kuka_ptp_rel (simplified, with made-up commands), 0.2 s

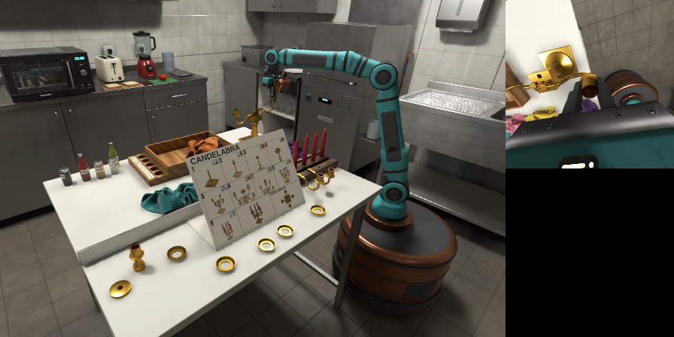R joints -12 12 78 -1 90 -153, 767 149 228, 0 -1 -100, -26 -97 2, 28. Base. Camera -102 1548 663, 51 -72 -47, -81 -59 2

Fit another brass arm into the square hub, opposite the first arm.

PTP_REL {A1 -0.02, A2 -0.02, A3 0.57, A4 0.00, A5 -0.55, A6 0.03}
GRIP(0.0)
